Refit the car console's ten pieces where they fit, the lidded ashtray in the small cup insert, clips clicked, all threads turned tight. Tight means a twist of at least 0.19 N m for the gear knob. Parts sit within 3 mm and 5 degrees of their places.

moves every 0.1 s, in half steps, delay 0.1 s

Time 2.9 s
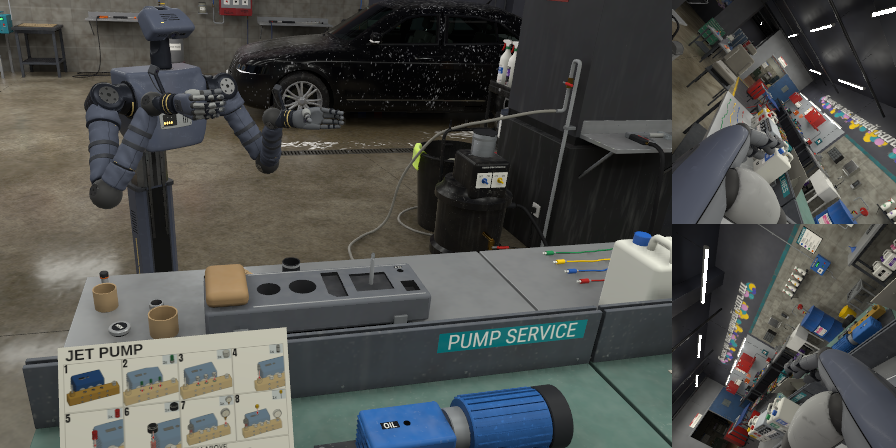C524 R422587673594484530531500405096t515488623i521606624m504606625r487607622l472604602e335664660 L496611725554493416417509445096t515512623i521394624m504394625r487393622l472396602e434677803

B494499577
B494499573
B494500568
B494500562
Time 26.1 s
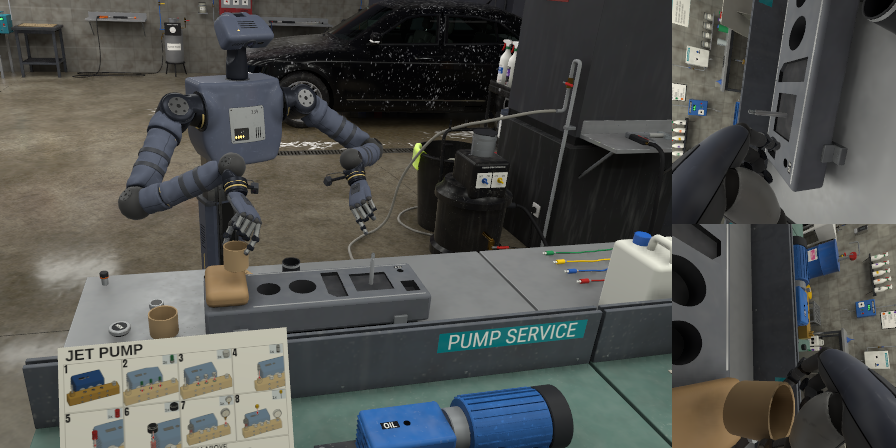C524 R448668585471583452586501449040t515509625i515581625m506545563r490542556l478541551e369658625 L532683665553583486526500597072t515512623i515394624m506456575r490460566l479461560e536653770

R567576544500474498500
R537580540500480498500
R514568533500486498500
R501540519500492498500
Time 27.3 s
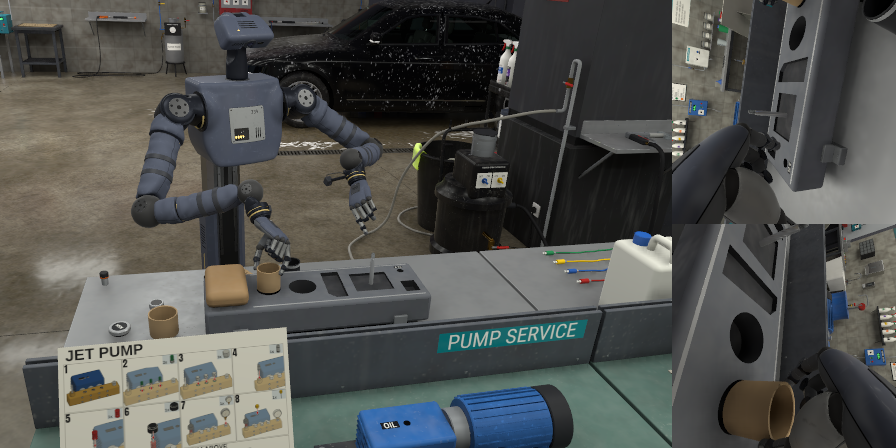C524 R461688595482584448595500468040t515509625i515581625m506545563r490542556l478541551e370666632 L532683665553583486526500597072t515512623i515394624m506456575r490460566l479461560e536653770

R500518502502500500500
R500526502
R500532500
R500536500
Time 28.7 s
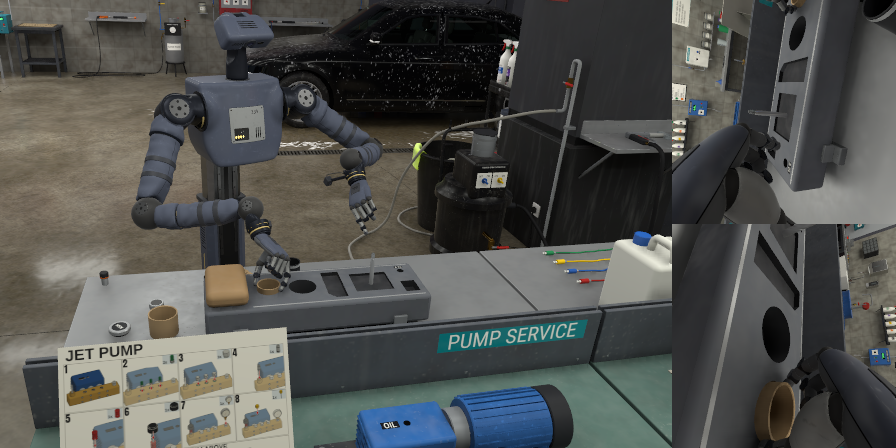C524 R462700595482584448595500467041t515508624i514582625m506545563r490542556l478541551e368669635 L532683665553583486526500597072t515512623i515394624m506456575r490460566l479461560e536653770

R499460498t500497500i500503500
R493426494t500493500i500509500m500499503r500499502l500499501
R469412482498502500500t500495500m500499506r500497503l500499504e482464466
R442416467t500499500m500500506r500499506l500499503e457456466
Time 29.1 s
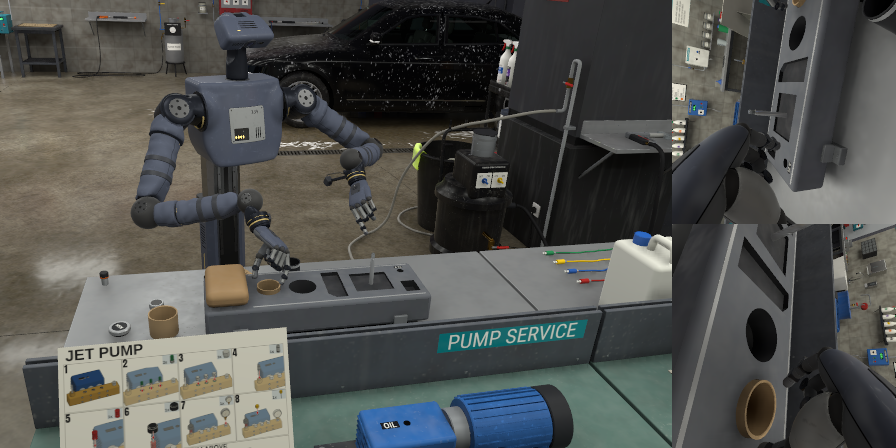C524 R461692595482584449595500468048t515503625i514587626m506545563r490542557l478541551e368667633 L532683665553583486526500597072t515512623i515394624m506456575r490460566l479461560e536653770

R420438451500502502500i500501500m500500506r500500504l501499505
R403466443500504502500t500501500m500499505r500500503l501499504
R398490439m500499504r500500502l501499504
R396502439498504500500r500500502l500500502
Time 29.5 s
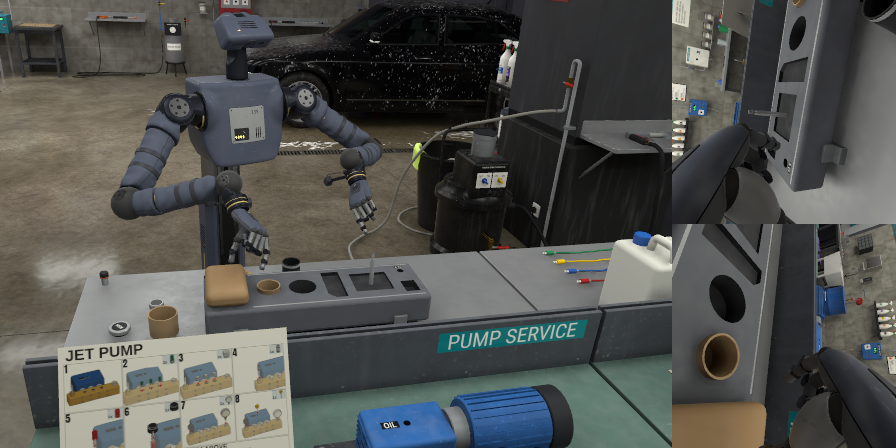C524 R445679585481583448594500466051t515502625i514592626m506544572r490540562l479539557e354657628 L532683665553583486526500597072t515512623i515394624m506456575r490460566l479461560e536653770

R398512439498504501500r500500502
R398520439498504501500m500500501r500500502l500500501
R400526438498504501500
R400530440498504501500r500500501
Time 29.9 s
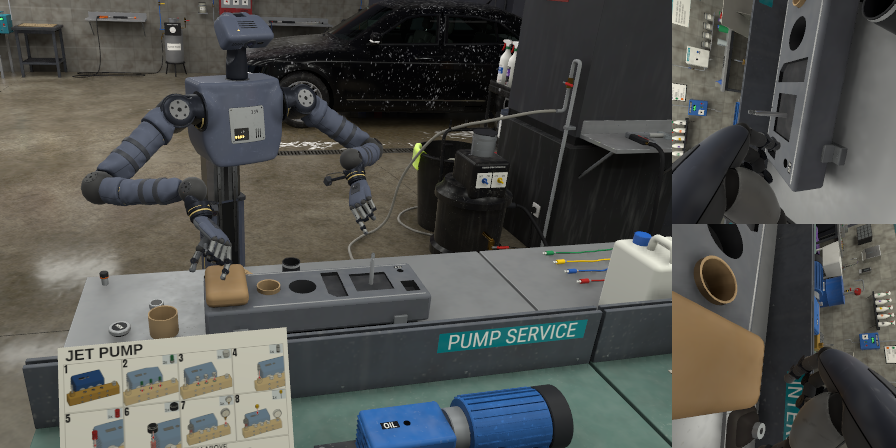C524 R422681572479582447593500463051t515502625i514592626m506543574r490540565l478539559e334647631 L532682665553583486526500597072t515512623i515394624m506456575r490460566l479461560e536653770

R402536440
R401540442498504500500
R403542443498504501500
R405546443498504501500
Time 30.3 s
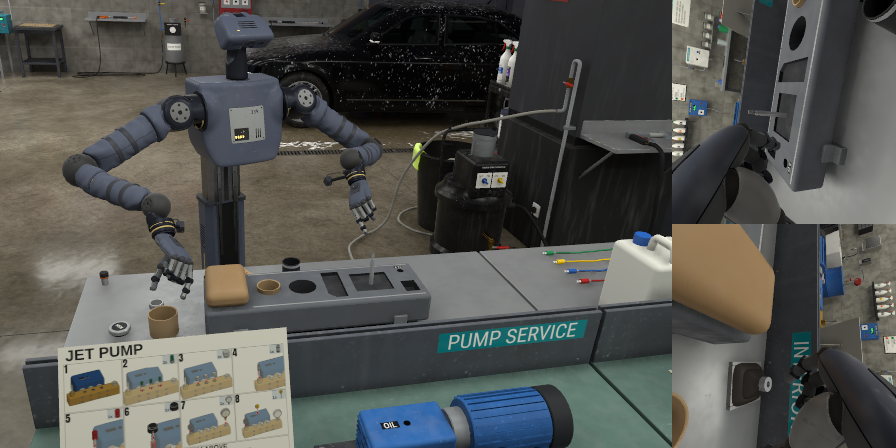C524 R400688559477581447592500461051t515502625i514592626m506543574r490540566l479539560e322637636 L532683665553583486526500597072t515512623i515394624m506456575r490460566l479461560e536653770

R407552443
R408556446498502501500
R412562447498504501500
R419566453
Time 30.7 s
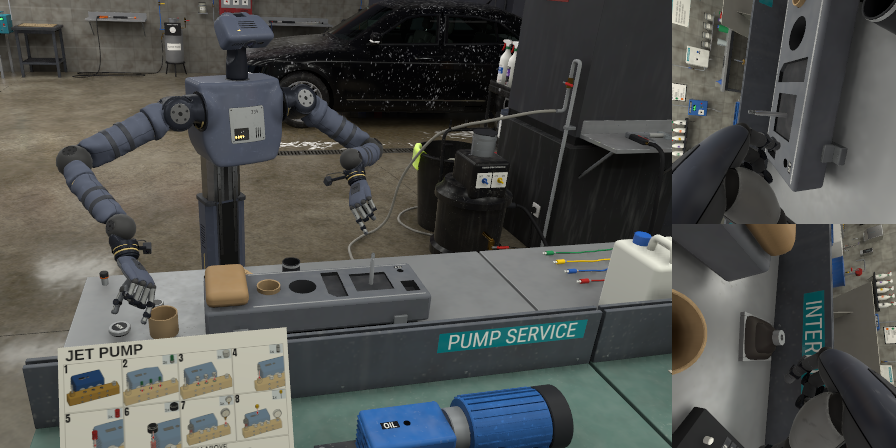C524 R379699546475581446591500459051t515502625i514592626m506543574r490540566l479539560e319632637 L532683665553583486526500597072t515512623i515394624m506456575r490460566l479461560e536653770

R439566464498502500500
R463556476498502501500
R484534490
hold
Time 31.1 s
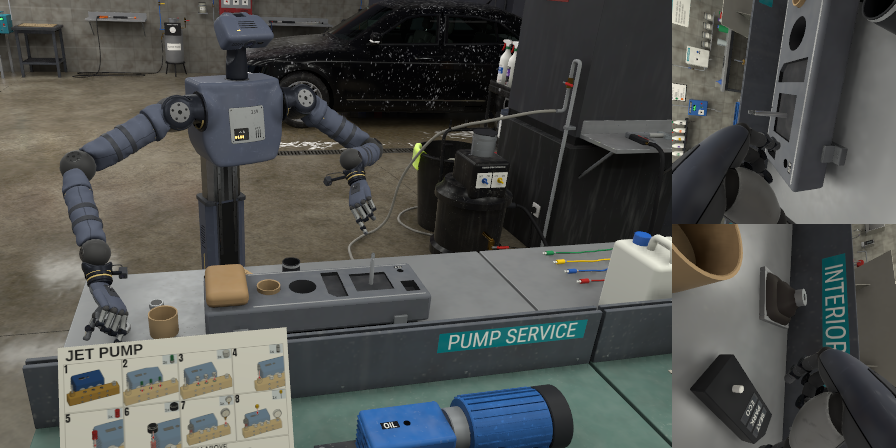C524 R365713538474580446590500457051t515502625i514592626m506543574r490540566l479539560e322636635 L532682665553583486526500597072t515512623i515394624m506456575r490460566l479461560e536653770

R500500500
hold
hold
R502516500500500498500t500503500i500497500
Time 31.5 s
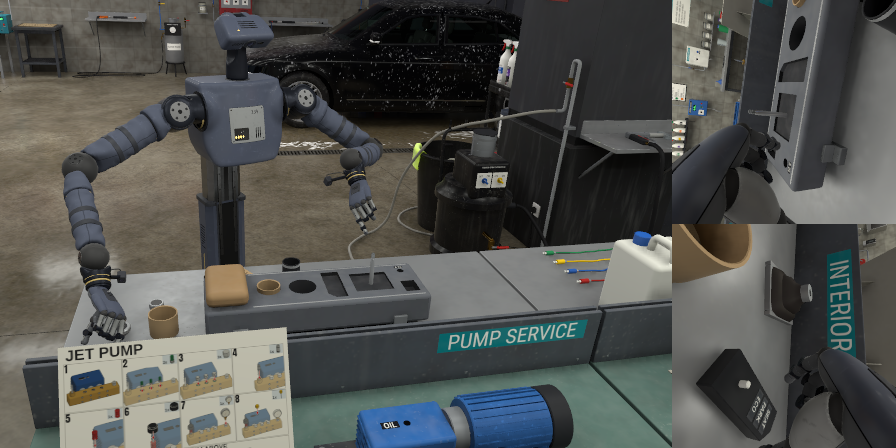C524 R365715538474580446590500457051t515502625i514592626m506543574r490540566l479539560e323637635 L532683665553583486526500597072t515512623i515394624m506456575r490460566l479461560e536653770

R503532503t500504500i500496500
R504538501t500504500
R504536501t500504500i500496500
R500526500t500504500i500496500
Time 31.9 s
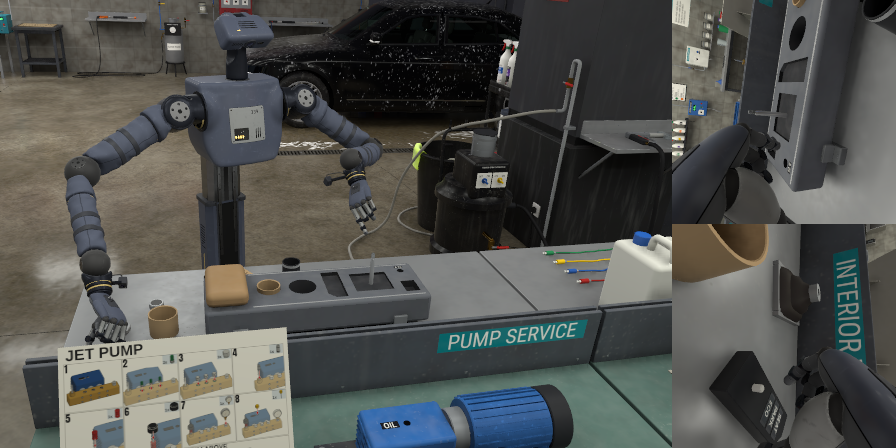C524 R365720538474580446590500457046t515505625i515588626m506543574r490540566l479539560e325640634 L532683665553583486526500597072t515512623i515394624m506456575r490460566l479461560e536653770

R500516500t500504500i500496500
R500508500t500504500i500496500
Rt500503500i500496500
Rt500503500i500495500
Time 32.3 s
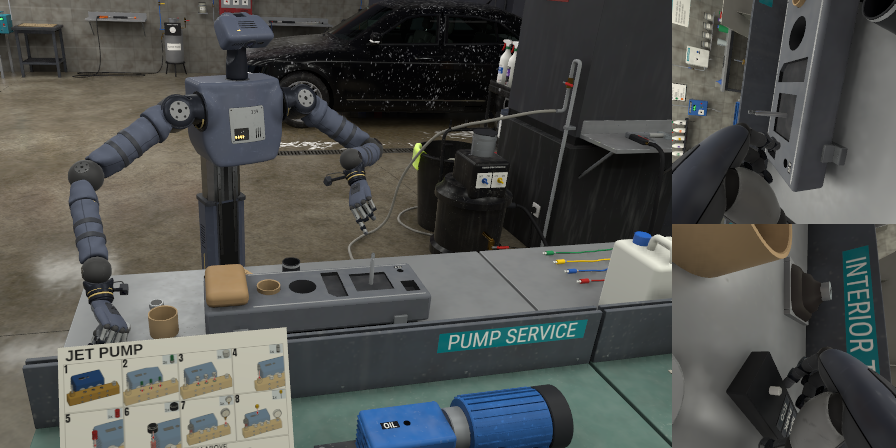C524 R366725538474580446590500457038t515511625i515583626m506543574r490540566l479539560e327642633 L532683665553583486526500597072t515512623i515394624m506456575r490460566l479461560e536653770

Rt500503500i500495500
Rt500503500i500495500
Rt500504500i500494500
Rt500504500i500499500
Rt501508499i501491499m500500499r500500499l500500499
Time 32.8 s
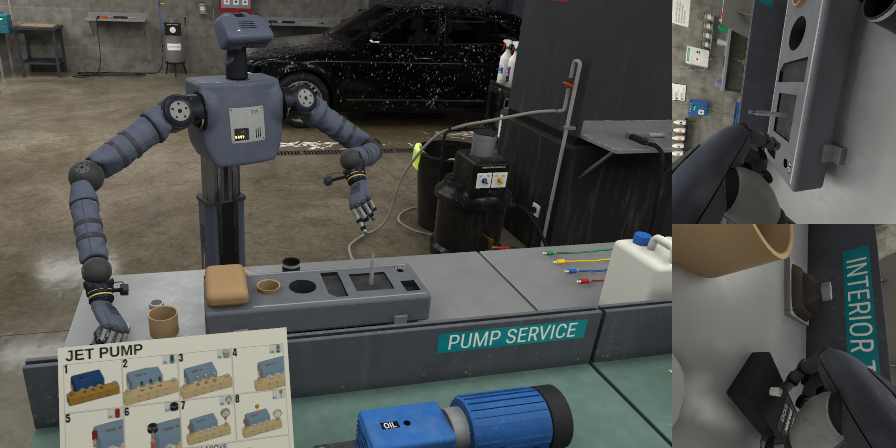C524 R366725538474580446590500457031t515514625i515577626m506543574r490540566l479539560e327642633 L532683665553583486526500597072t515512623i515394624m506456575r490460566l479461560e536653770

Rt502518497i503481496m500500497r500500497l501500497
Rt502525495i503473493
R501494502t502525495m500500497r500500497l501501497
R515466508500498500500t502527494i503473493m500500497r500500497l501500497
R529432516500496500500m500500497l500500498
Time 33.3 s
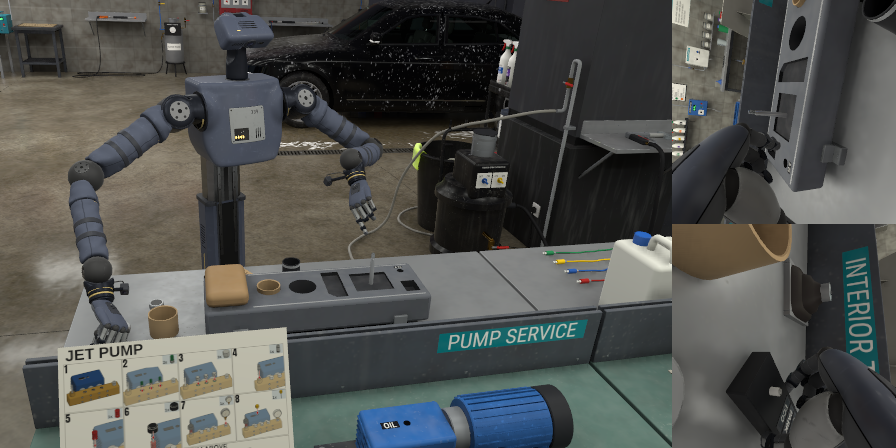C524 R366724539475580446590500457029t515515624i514575625m506544571r490540562l479540556e327642634 L532683665553583486526500597072t515512623i515394624m506456575r490460566l479461560e536653770

R549412525500494500500t501527494m500500497r500500497l500500498
R569410536500492500500
R582416541500490500500m500500497r500501497l500501498
R588422543500488500500
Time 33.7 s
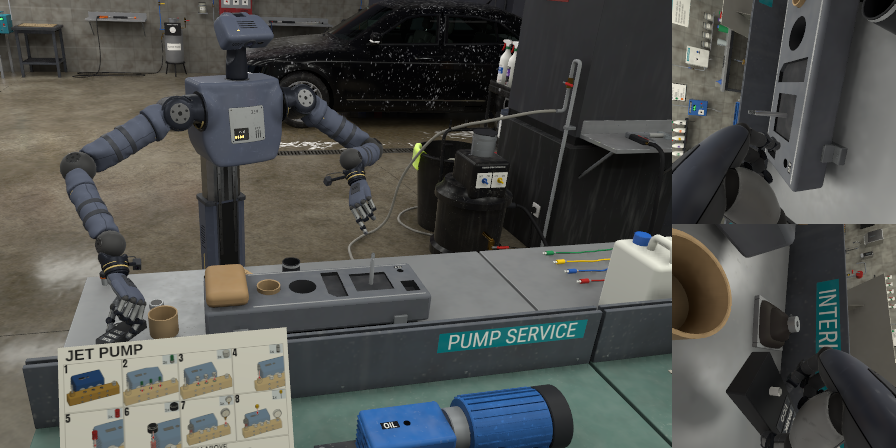C524 R378705545477580444592500462029t515516624i514575625m506544567r490540559l479540554e321637637 L532682665553583486526500597072t515512623i515394624m506456575r490460566l479461560e536653770

R592430546500488498500m500500497l500501498
R592432546500488498500
R595436549500486500500m500501498r499501499l500501499
R597440549500486500500
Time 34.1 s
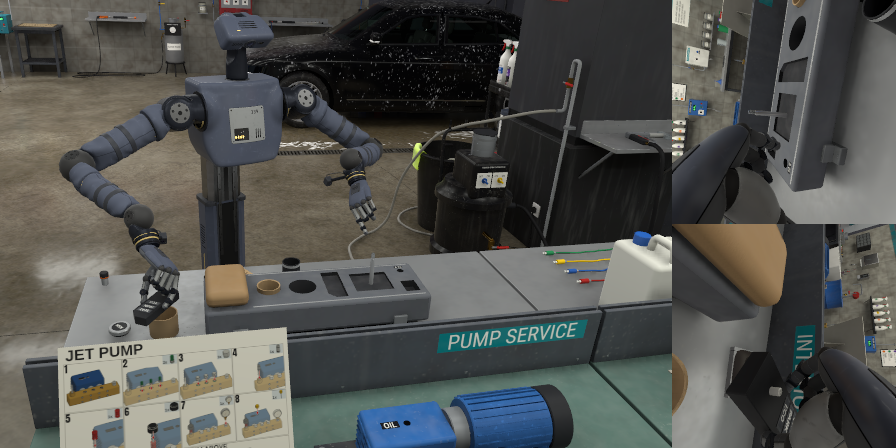C524 R401688556483580442596499472029t515516624i514575625m506544563r490541557l478541552e322636635 L532682665553583486526500597072t515512623i515394624m506456575r490460566l479461560e536653770

R599444550502486500500
R599446548502486500500r500502499
R601450550500484500500
R602452553500484498500
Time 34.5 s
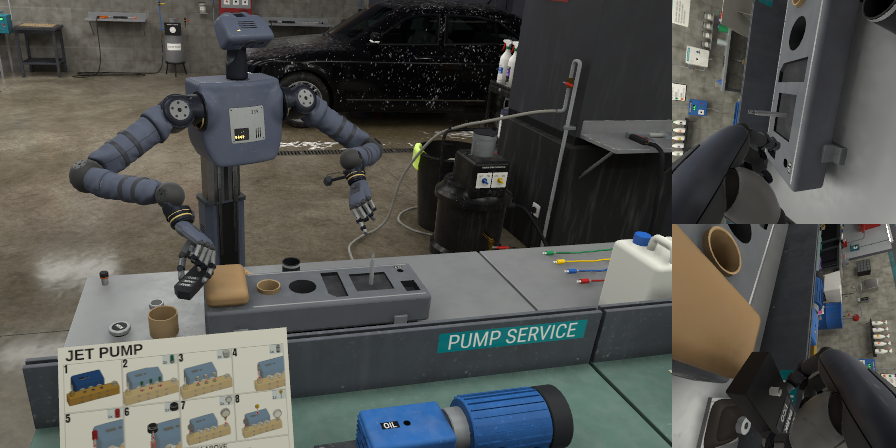C524 R421678565489580441598500481029t515516624i514575625m506545563r490543556l478542551e329640631 L532683665553583486526500597072t515512623i515394624m506456575r490460566l479461560e536653770

R602456553500484498500
R604458553500484500500
R606464554500486500500
R607468552500486500500
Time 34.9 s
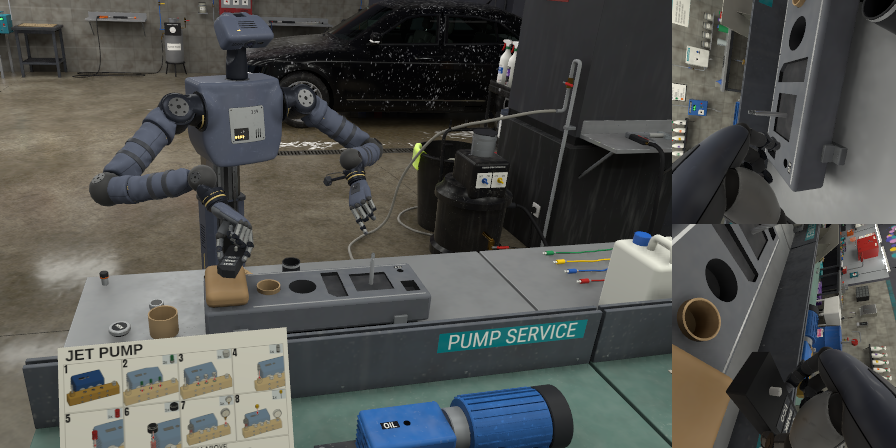C524 R444668576496580440600500493029t515516624i514575625m506545563r490543556l478542551e345647625 L532682665553583486526500597072t515512623i515394624m506456575r490460566l479461560e536653770

R608474554500484500500
R608480554500484498500
R608488556500486498500
R608496556500486500500
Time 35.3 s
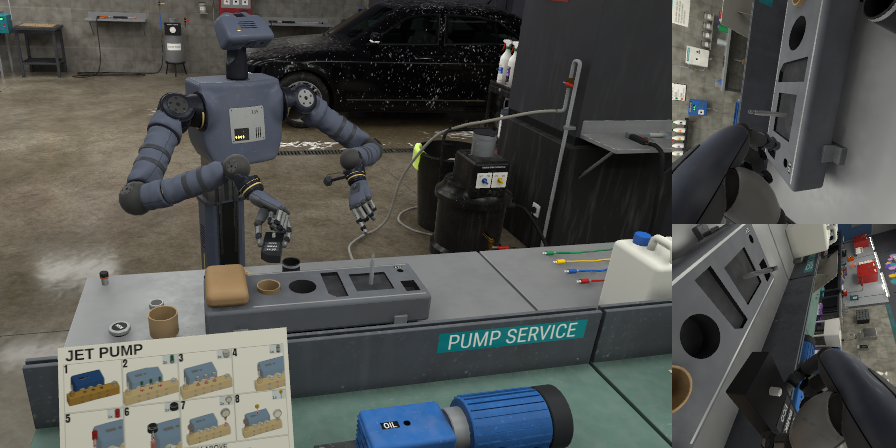C524 R468663588503580440600500504029t515516624i514575625m506545563r490543556l478542551e366651621 L532683665553583486526500597072t515512623i515394624m506456575r490460566l479461560e536653770

R608510554500486500500
R606524554498488500500
R598546552499488498500
R586568544500488498500
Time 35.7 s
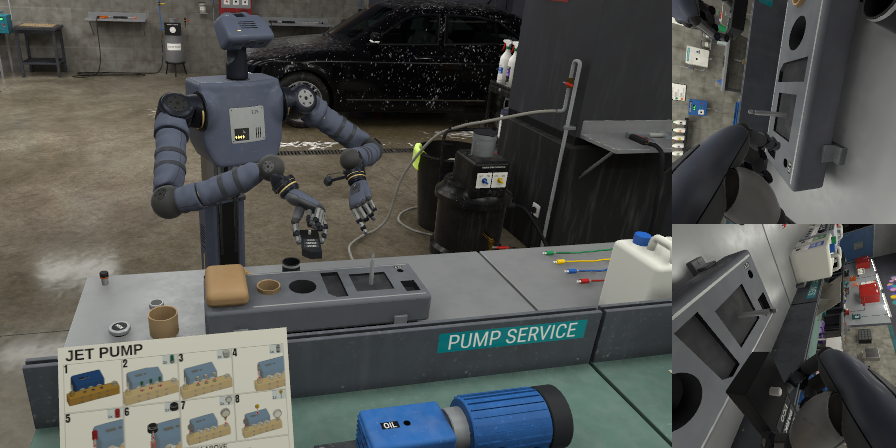C524 R492667599508580440599500514029t515516624i514575625m506545563r490543556l478542551e388654622 L532683665553583486526500597072t515512623i515394624m506456575r490460566l479461560e536653770

R564590533500488500500t500527494
R544602523500490500500
R523598514500492498500e504526524
R509578506500494498500
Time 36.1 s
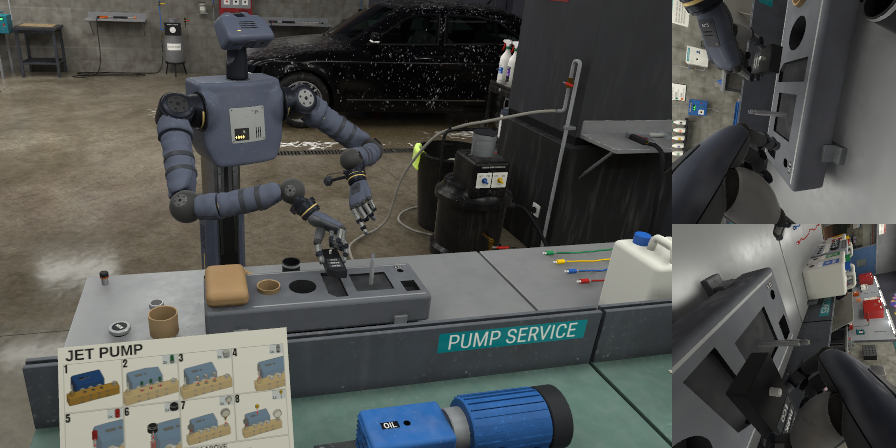C524 R505686606512580442598500521029t514516624i514575625m506545563r490543556l478542551e398660629 L532683665553583486526500597072t515512623i515394624m506456575r490460566l479461560e536653770

R500546502
hold
hold
hold
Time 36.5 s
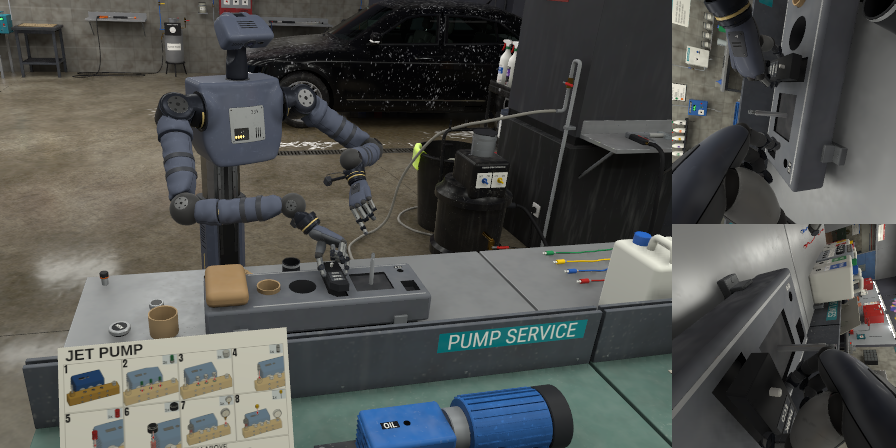C524 R506695607514580442597500523029t514516624i514575625m506545563r490543556l478542551e397662632 L532683665553583486526500597072t515512623i515394624m506456575r490460566l479461560e536653770

hold
R499508498
R499516498502502500500
R498516500
R500512500
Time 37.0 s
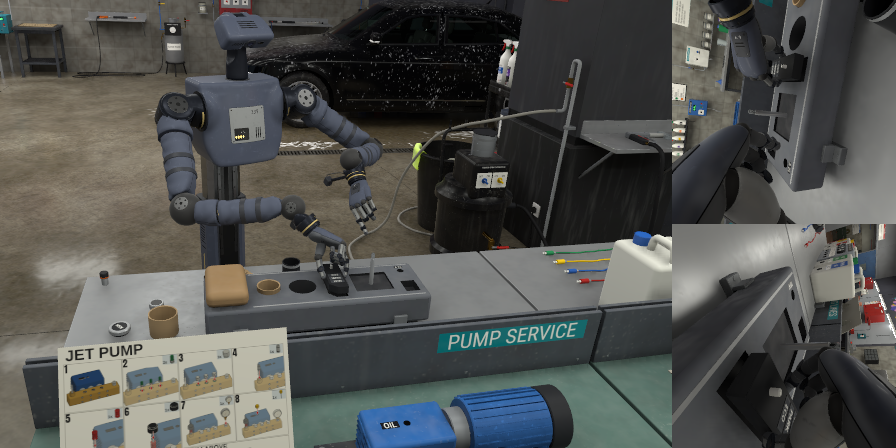C524 R506696606513581442597500522029t514516624i514575625m506545563r490543556l478542551e397663632 L532683665553583486526500597072t515512623i515394624m506456575r490460566l479461560e536653770

R500514500
R500518502
hold
R498506500
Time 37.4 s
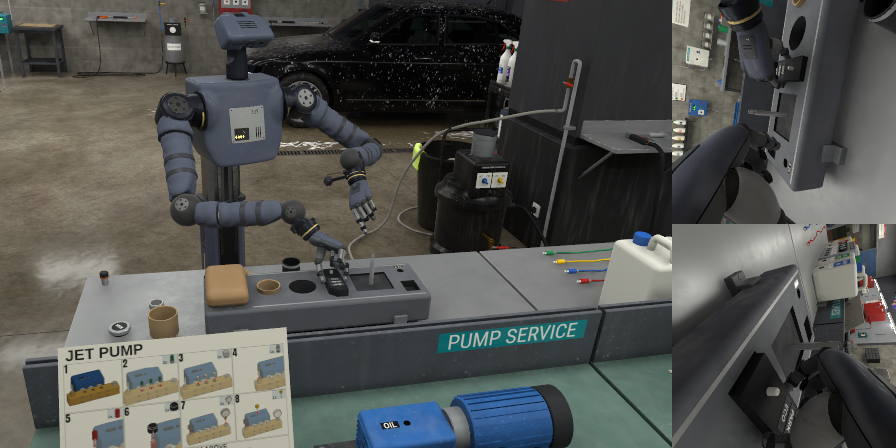C524 R506700606514581442597500522029t513516624i514575625m506545563r490543556l478542551e397664633 L532683665553583486526500597072t515512623i515394624m506456575r490460566l479461560e536653770

hold
Rt504527494
Rt503520496i503479495
R499508498t501507499i501493499
Rt500499500i500501500
R498506500t500498500i500502500
R499500498t500497500i500503500
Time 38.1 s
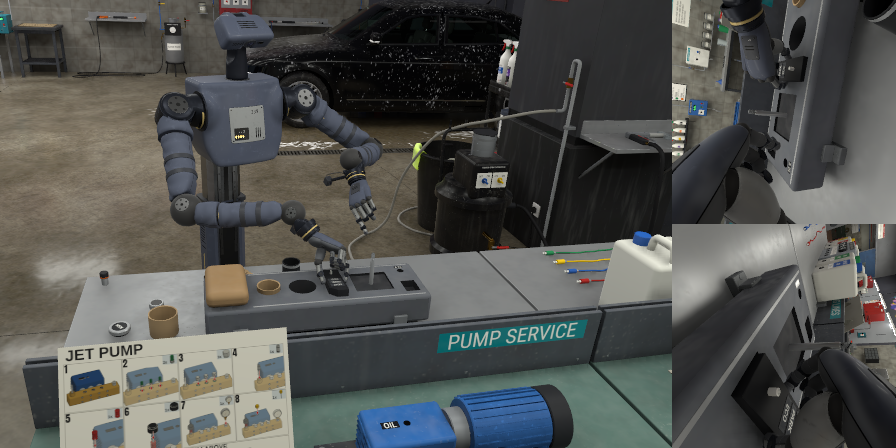C524 R506700606514580442597499522031t513515624i514576625m506545563r490543556l478542551e397664633 L532682665553583486526500597072t515512623i515394624m506456575r490460566l479461560e536653770

R496486499501500502500t500496500i500503500
R489476501499500504500t501494500i501509500m500499505r500498504l500499501
R470474503497500512500t502495500i501507500m500498507r500499503l501498505
R453480505496500517500t502498500i501504500m500499507r500498506l500499504
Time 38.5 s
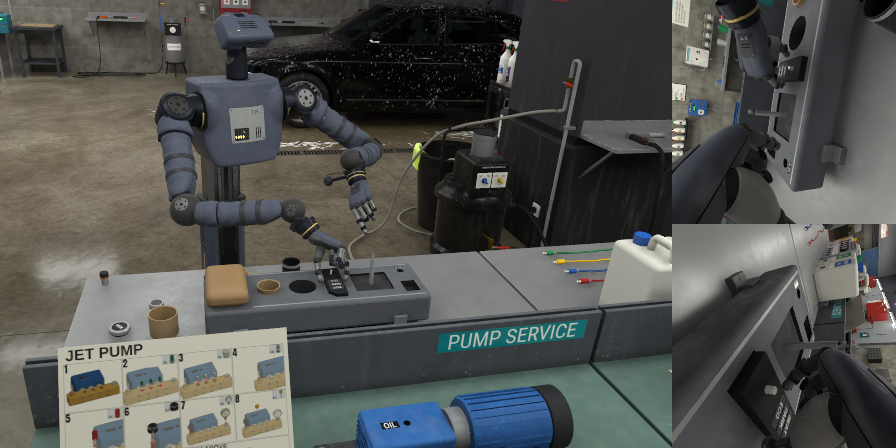C524 R505698606512581442597501522038t513510624i514582625m506544564r490542557l478541552e397663632 L532683665553583486526500597072t515512623i515394624m506456575r490460566l479461560e536653770

R458496504496502517500m500500506r500500504l500499503
R472510503499502512500r500500504l500500502
R487520503500500506500m500501503r500500502
R495528503i500499500r500500502l501500502
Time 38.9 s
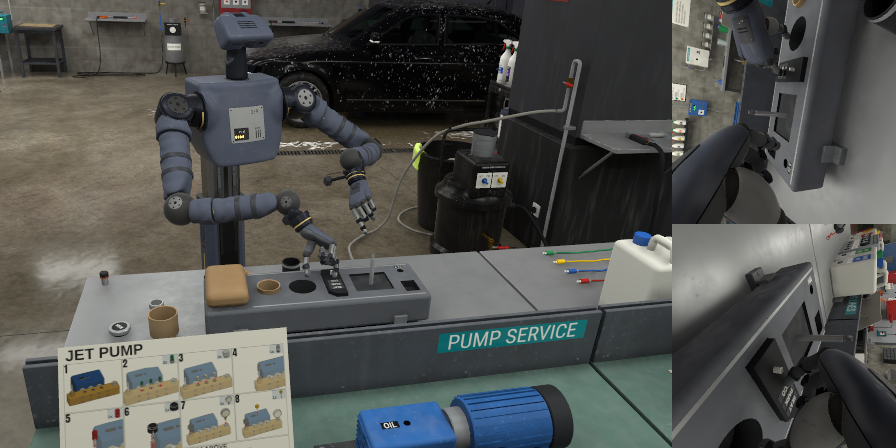C524 R496696607503580440597512521042t515508624i515587625m506543573r490541563l478540556e393662630 L532682665553583486526500597072t515512623i515394624m506456575r490460566l479461560e536653770

R496538501i502498500r500500502
R496546499l500500502
R494546499i504499501r500499501
Rr500499501l500500501
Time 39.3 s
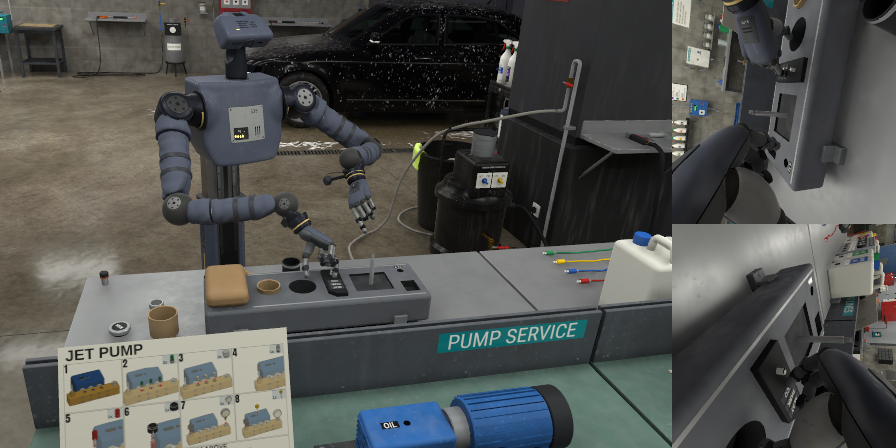C524 R496697608506579439597509522042t515508624i512585624m506544574r490541565l478540558e392663631 L531682666554583485526500597072t515512623i515394624m506456575r490460566l479461560e536653770

Ri505500502
hold
R493534496503500513500t500504500i504496501 L500500492t500496501i500504501
R484494483502502507500i503495500 L481492470502510500500t500488502i500511502
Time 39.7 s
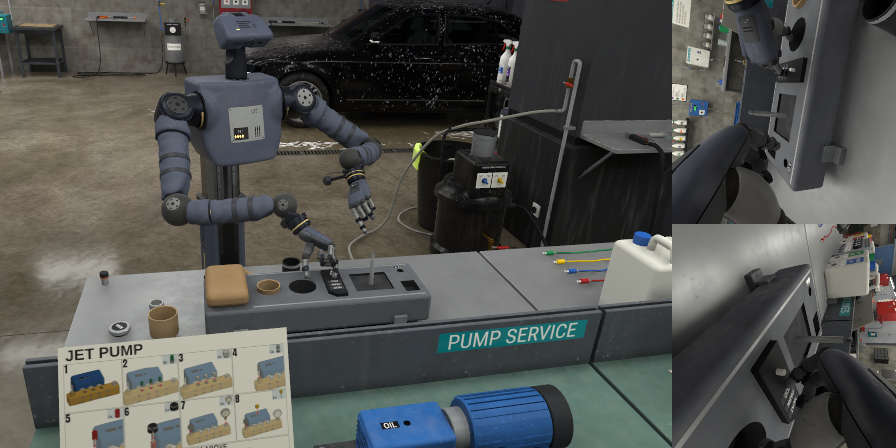C524 R496697608507579439597508522042t515508624i512585625m506544574r490540566l478540559e392664631 L531682666554583485526500597072t515512623i515395624m506456575r490460566l479461560e536653770

R469452467500504502500t501512500i504486500m500500498r500500498l501500498 L455488449500522500500t500492501i500508501
R447434439499508498500t501520498i503477497m500500497r500500497 L423496445500540500500t500495500i500506500
R424448425499510498500t500499500i500502500m500500501r500500501l500499501 L396508455500554500500t500497500i500503500
R413468418496512499500i499510501r500500502l500500502 L387518465498566500500t500495501i500506501
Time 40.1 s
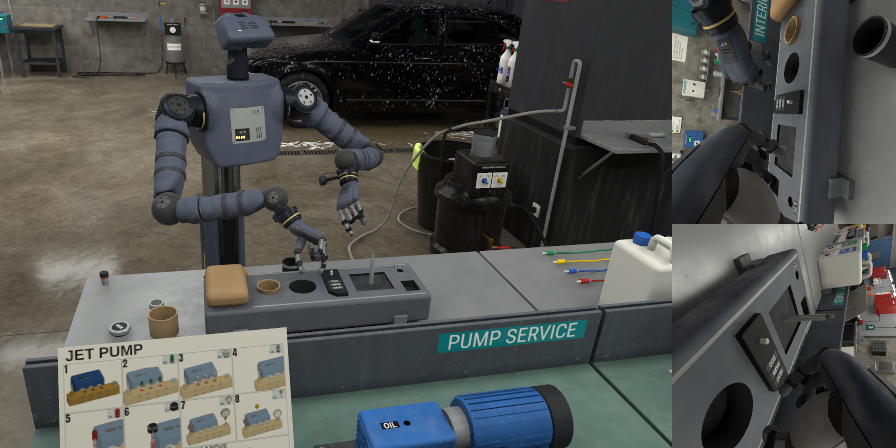C524 R488689598505579439598507517017t516524624i516568624m506544572r490540564l479540558e385661627 L519682655549584475547500588056t515502624i515406625m506456575r490460566l479461560e536655762

R414480416496514499500 L390526470498572500500t501479501i501522501m500500497r500500497l500500498
R417490413496516499500 L397532474498574500500t500496500i500505500m500500499r500500499l500500499
R415498412497516497500 L399534475498576500500t500485499i500513499m500500498r500500498l500500498
R412502414497518497500 L401534477498576501500t499510499i499487499m500500502r500500502l500500501
